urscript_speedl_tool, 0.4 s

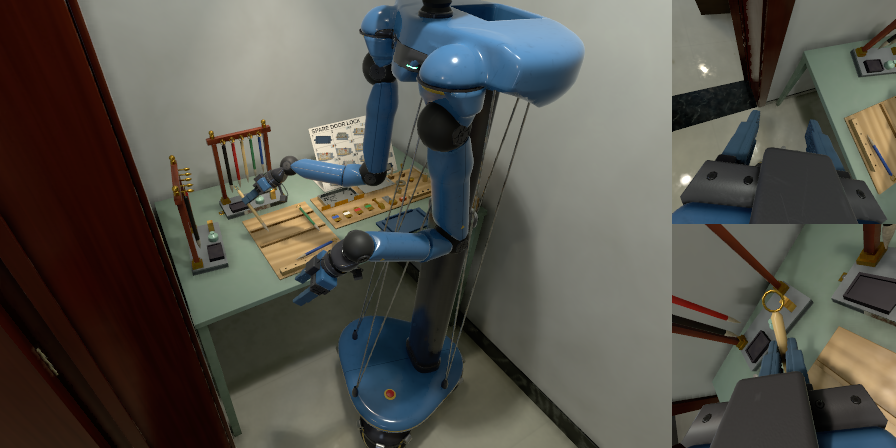R -355 887 1304, -79 60 -14, 19 44 88, 11. L -100 788 737, -66 75 9, 0 -11 99, 62. Base. Camera 1851, -1 61 79, 100 1 0

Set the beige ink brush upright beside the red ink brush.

speedl(in_tool([0.058, -0.063, 0.016, 0.32, 0.39, -0.47]), a=5) # right
rq_move(255) # right
speedl(in_tool([0.000, 0.000, 0.000, 0.00, 0.00, 0.00]), a=5) # left
rq_move(89) # left
set_base([0.000, 0.000, 0.000])
